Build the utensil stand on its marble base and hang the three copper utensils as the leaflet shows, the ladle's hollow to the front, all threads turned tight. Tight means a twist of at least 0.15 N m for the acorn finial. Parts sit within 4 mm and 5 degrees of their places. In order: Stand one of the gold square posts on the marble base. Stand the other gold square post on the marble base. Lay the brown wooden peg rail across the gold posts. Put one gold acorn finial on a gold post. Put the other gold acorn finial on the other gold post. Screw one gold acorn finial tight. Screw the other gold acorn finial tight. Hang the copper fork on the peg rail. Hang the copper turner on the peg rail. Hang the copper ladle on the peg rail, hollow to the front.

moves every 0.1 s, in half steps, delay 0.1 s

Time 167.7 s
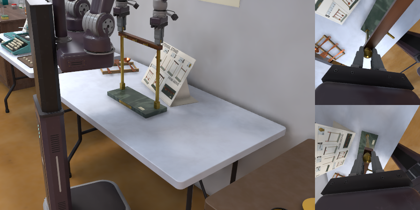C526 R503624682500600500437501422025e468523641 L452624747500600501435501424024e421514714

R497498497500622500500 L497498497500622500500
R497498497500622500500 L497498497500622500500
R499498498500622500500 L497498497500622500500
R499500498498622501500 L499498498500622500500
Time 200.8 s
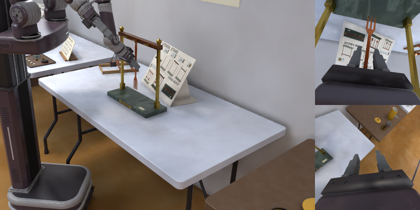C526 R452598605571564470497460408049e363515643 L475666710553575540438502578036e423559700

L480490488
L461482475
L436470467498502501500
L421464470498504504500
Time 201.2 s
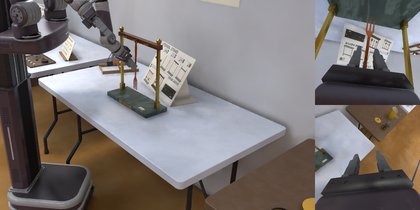C526 R452598605571564470497460409049e363515643 L467663705553575539438502579036e418555696

L415456497496508511500
L418450529494512515500
L427448537497514513500
L439450530502512506500
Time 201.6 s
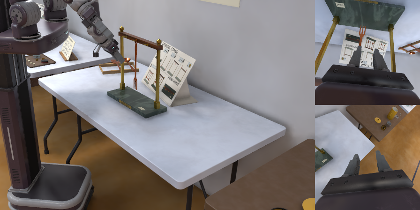C526 R452598605571564470497460408049e363515643 L450653706551580533445500584036e408540699

L454458523507510499500
L467466520507510496500
L483480514505506496500
L494492508
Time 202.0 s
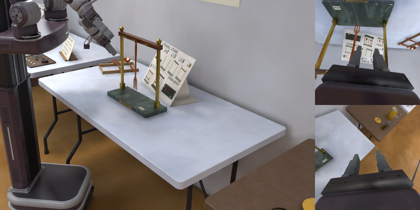C526 R452598605571564470497460408049e364515643 L443646709554578532451498587036e402534701

hold
hold
L498500501
R497504503 L498504501
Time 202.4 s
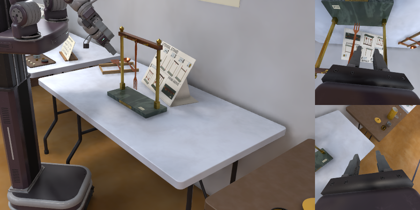C526 R452598605571564470497460409049e363515643 L443646710554578532451498587036e402534701

R497514503e500516500 L498514501e503516497
R498526501e498530501 L498526501e502528499
R498536501e498540501 L498538501e500538500
R498544501e503542497 L498546501e503546497
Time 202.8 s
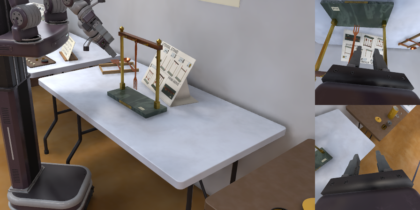C526 R452602605571564470497460408049e364518642 L443650710554578532451498587036e402537700

R498552501e507546496 L498552504e506552495
R498548501e504546499 L498548501e503548497
R500542503e500544500 L498544501e500546500
R498542504e498544501 L498542501e498544501
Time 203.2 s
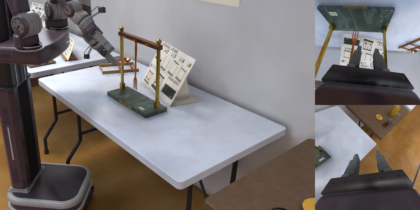C526 R452614605571564470497460408049e365529642 L443662710554578532451498587036e403550699

R497542503e498546501 L497542503e498544501
R497542503e498544501 L498542501e498544501
R498542501e500544500 L498544501e500544500
R498542501e500544500 L500542503e500544500
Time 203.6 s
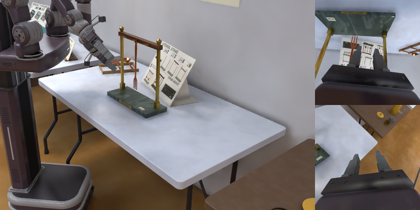C526 R452623605571564470497460408049e365539642 L443672710554578532451498587036e403559699

R498542501e498544501 L498542501e500544500
R497542503e500544500 L498544501e500544500
R497542503e500544500 L498542501e500544500
R498542501e500544500 L498542501e500542500
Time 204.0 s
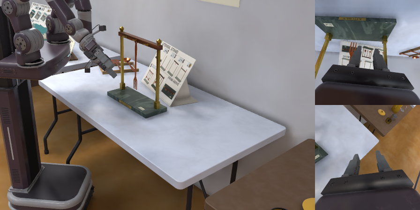C526 R452633605571564470497460408049e365548642 L443681710554578532451498587036e403569699

R500538503e498544501 L498540501e498542501
R498540501e498544501 L498540501e498542501
R497540503e498544501 L500540503e498542501
R498536501e496542501 L497536503e497538503
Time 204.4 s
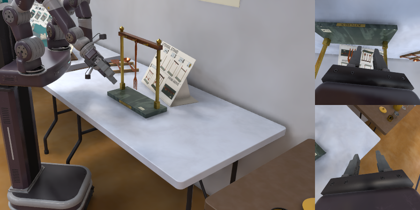C526 R452642605571564470497460408049e364558642 L443690710554578532451498587036e403577700

R500524503e493534504 L498526501e494528505
R498512501e496520501 L498514501e497516503
hold
hold
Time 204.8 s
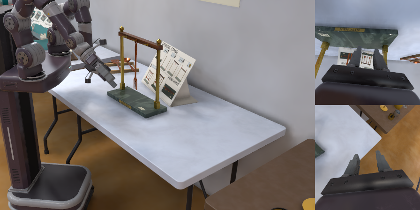C526 R452645605571564470497460409049e363562643 L443694710554578532451498587036e402581700

hold
hold
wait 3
Re499500498 L492508506499510511500e515494503
L486520514497522521500
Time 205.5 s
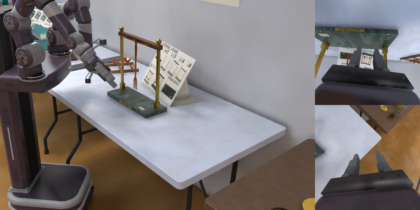C526 R452645605571564470497460408049e363562643 L443694710553579531453497588036e403581700

L478530521494534531500
L472532523492540538500
L465532526492544540500
L463528528492548540500
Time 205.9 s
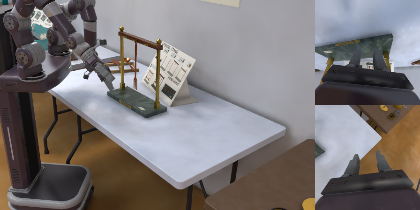C526 R452645605571564470497460408049e363562643 L438701715538592514481493598036e409580710

L459524532492552540500
L457518536493554539500
L454510545496558537500
L452506555499560537500
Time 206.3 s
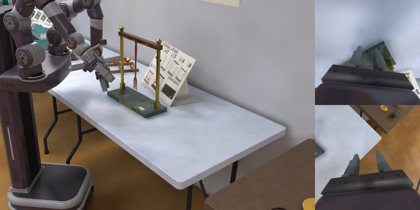C526 R452645605571564470497460408049e363562643 L430705721517599501517496598036e413580721

L449504573504562536500
L450506593505560532500
L458506610508550525500
L477500620511538520500
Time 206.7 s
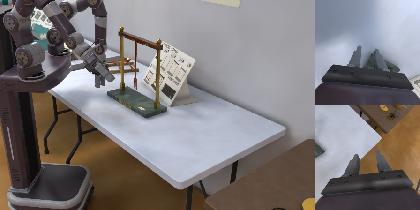C526 R452645605571564470497460408049e363562643 L419707742491600502561503580036e415581740

L496494628514528514500
L512494628517522512500
L526494629522520511500
L533494628525520511500
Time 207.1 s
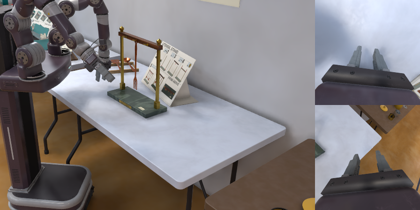C526 R452645605571564470497460408049e363562643 L419706769483597515574503568036e413583756

L539492629526520510500
L539490629526520510500
L536488629526520510500
L536486629528520508500
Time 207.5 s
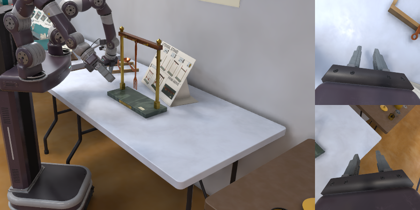C526 R452645605571564470497460409049e363562643 L425705797478592533582499557036e414588766

L537484630528520508500
L536482631528522508500
L534480630528522508500
L533476628528522508500
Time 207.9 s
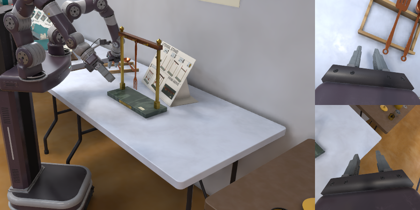C526 R452645606571564470497460409049e363562643 L431701825477582552590497544036e415594775

L530472625529520510500
L530472618529520510500
L524484605527516511500
L519498586523512509500
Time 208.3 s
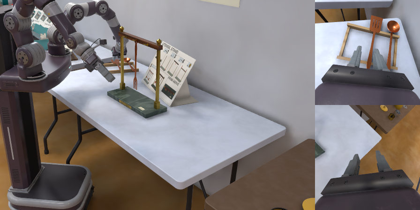C526 R452645606571564470497460409049e363562643 L436697850478569569595499532036e416602783

L510516556
L503526532506504501500
L500520513
L500510503
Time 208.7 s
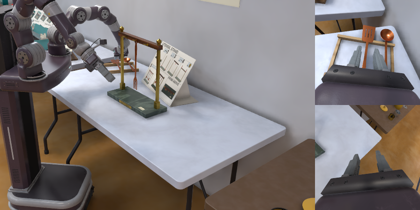C526 R452645606571564470497460409049e363562643 L436701859478564573596500529036e417610787

hold
L500500497502500499500
hold
hold
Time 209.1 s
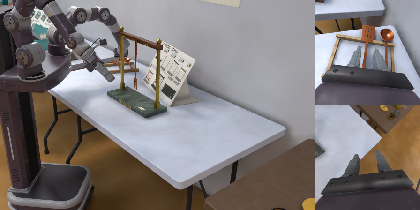C526 R452645606571564470497460409049e363562643 L437701859478564574596499529036e417611787

hold
hold
L499496496
L498496494
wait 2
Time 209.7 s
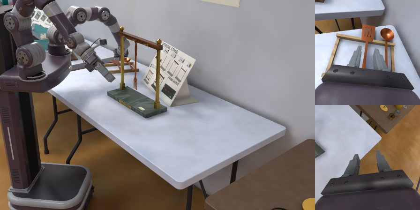C526 R452645606571564470497460409049e363562643 L437701858478564574596499529036e417610787

hold
L494520508
L491542518
L489552522
L491548520
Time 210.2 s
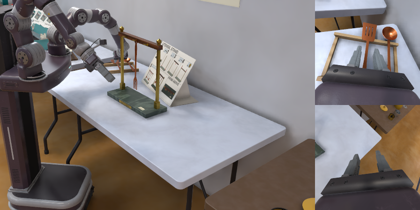C526 R452645606571564470497460409049e363562643 L436707861478564574596499529036e417615789

L493536516
L495524509
L498512504
hold
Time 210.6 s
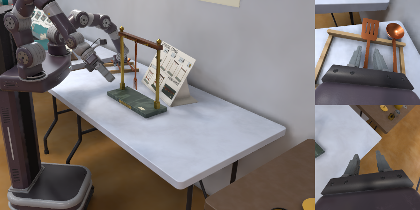C526 R452645606571564470497460409049e363562643 L434715864478564574596500529036e417623792

hold
L496496498500500500464
hold
L499498498
